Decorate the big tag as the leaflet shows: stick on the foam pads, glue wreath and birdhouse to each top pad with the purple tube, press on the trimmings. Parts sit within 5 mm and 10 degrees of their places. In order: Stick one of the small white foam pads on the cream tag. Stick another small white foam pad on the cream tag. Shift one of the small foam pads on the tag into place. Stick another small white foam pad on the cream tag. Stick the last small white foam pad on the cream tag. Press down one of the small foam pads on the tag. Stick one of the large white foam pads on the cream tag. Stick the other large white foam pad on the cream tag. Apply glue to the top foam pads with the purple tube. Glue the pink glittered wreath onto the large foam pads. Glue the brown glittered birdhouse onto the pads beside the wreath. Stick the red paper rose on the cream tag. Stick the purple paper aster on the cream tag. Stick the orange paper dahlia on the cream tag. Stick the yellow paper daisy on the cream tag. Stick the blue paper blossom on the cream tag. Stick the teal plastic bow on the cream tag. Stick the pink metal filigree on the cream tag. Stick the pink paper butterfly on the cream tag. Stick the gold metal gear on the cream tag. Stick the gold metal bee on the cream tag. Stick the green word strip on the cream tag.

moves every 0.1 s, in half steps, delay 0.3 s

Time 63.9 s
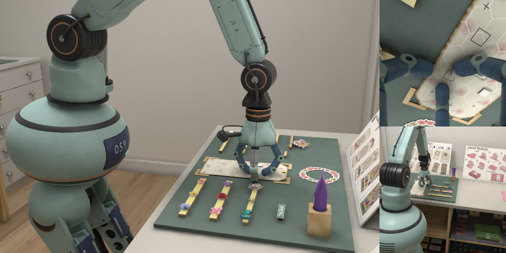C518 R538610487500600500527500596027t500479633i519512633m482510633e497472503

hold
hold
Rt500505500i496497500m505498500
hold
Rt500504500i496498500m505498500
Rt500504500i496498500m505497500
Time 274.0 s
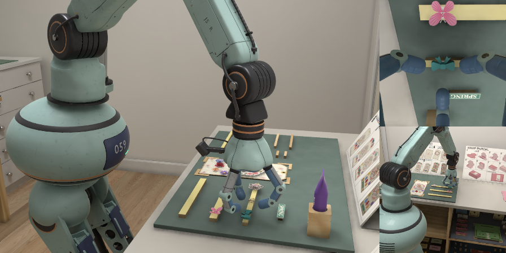C518 R525605436500600500572500569044t500470632i526515633m474515633e485476477

R498514500
R500508500
R500504500
hold
hold
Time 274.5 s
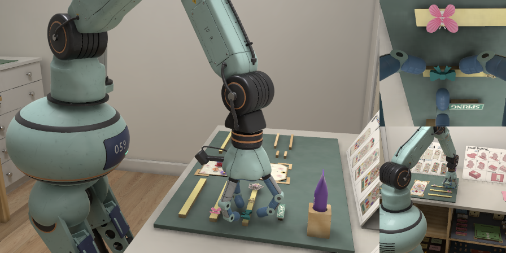C518 R525608437500600500572500569044t500470632i526515633m474515633e486478476

hold
Rt500506500i496498500m505497500
hold
Rt500505500i496498500
Rt500503500i496498500m505497500
Rt500503500i496498500m505497500
Ri496497500m505497500
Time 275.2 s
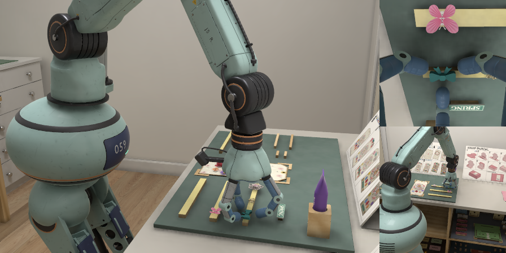C518 R525608437500600500572500569035t500475632i523513633m478513633e486478476

Rt500503500i496497500m505497500
Rt500503500i496497500m505497500
Rt500504500i495498500m505497500
Rt500504500i495498500m500500499
Rt500501500i499500500m500500499
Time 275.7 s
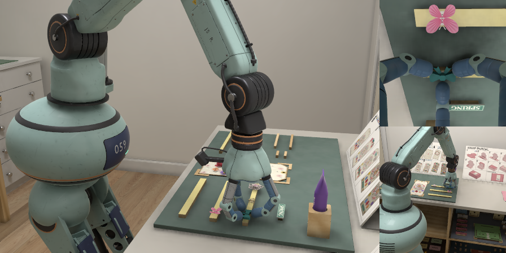C518 R525608437500600500572500569022t500480632i517509633m485509633e486478476

Rt500501499i497499498m505497497
hold
Rt500501499i497499498m506497498
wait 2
R500498500
R500496502
R503490508
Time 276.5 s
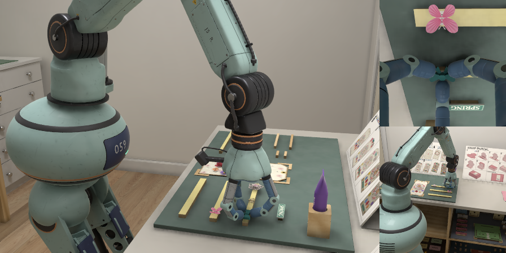C518 R525608437500600500572500569018t500482633i515507633m485508633e486478476

R508482517
R518478540i497501499m505497497
R528480564
R536484579
R539490587
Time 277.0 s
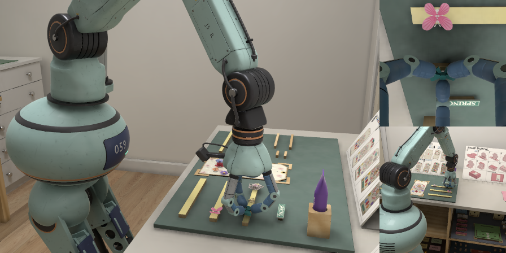C518 R527605441500600500572500569017t500482632i514507632m486508634e486475479

R539494589
R541496588
R541498588
R541502590i497502499m505496496
R541506588
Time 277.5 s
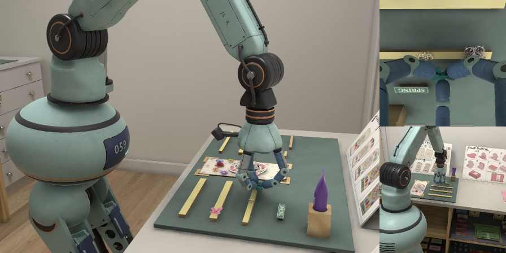C518 R537602464500600499572501569017t500482632i514507632m486508634e492471492

R539510589
R536512581
R531514567
R520518544
R510516523
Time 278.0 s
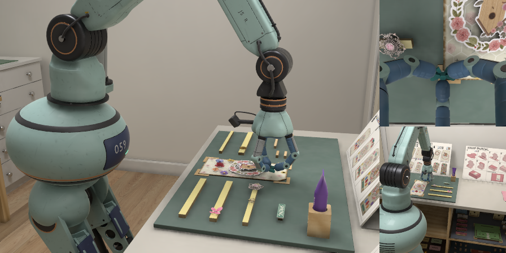C518 R548604488499600499572501569017t500482632i514507632m486508634e498472505

R505510510
hold
hold
hold
R498504498
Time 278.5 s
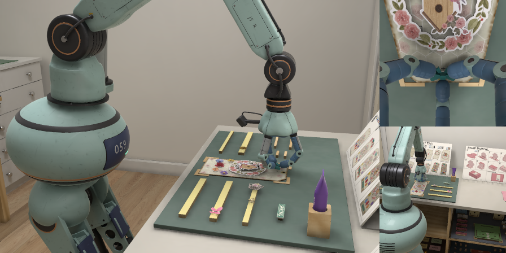C518 R551607494500600499572501569017t500482632i514507632m486508634e501475508

R498508498500498500500
R500510500i498502500
R500510500
R500508500
R500506500
hold
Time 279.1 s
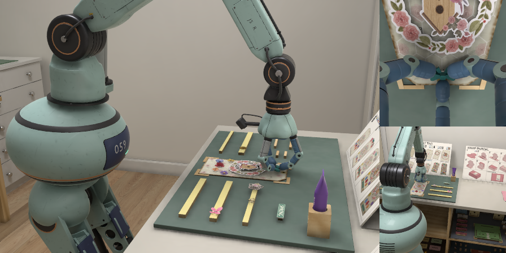C518 R551609494500600500571501570017t500482632i514507632m486508634e502476508

R500502500
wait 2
Ri499501500m503498498
Rt500499500i499500500m501500500
Rt500498500i502501500m498501500
R500498500t500495500i504502500m496502500
R500496500t500497500i504503500
R500494500i504503500m496502500
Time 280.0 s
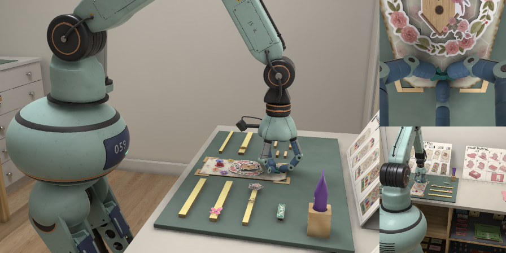C518 R551610494500600500571500570018t500481632i514507632m486508634e502477508

R500494500
R500496500m499501499
R500498500
hold
hold
